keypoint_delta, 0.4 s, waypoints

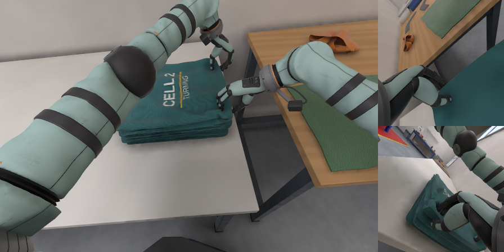R 83 390 331, -29 96 3, -95 -29 13, 22, tips 13 23 105, 17 58 105, 3 58 105. L 70 391 516, -24 97 -6, -94 -25 -22, 23, tips 13 -21 105, 18 -57 105, 3 -57 105. Base. Head 18 42. Camera 1268, -6 81 58, 100 7 0

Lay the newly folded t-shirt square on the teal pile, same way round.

R500500500495499501504502500t500507498i500499499m501500499 L500500500496500499504502501t500502500i500501500m500501500 B500500500
